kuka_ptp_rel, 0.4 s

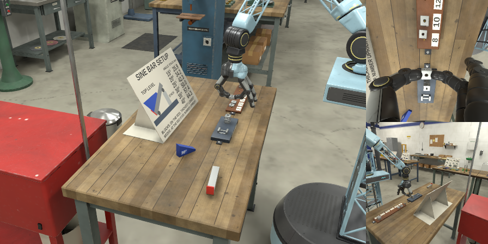R joints 20 45 54 122 -56 43 -116, 554 215 97, -1 0 -100, -99 -14 1, 17, tips 0 -23 157, 30 98 175, 0 18 159, -30 97 175. Torso joints 577. Camera 106 1590 782, 39 -78 -49, -89 -46 1

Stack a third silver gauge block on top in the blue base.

PTP_REL {A1 -7.70, A2 1.88, A3 -0.69, A4 -2.41, A5 -0.81, A6 0.99, A7 6.51}
GRIP(2.7)
SET_index({index_x 0.0, index_y -2.6, index_z 0.2})
SET_torso({t1 0.9})
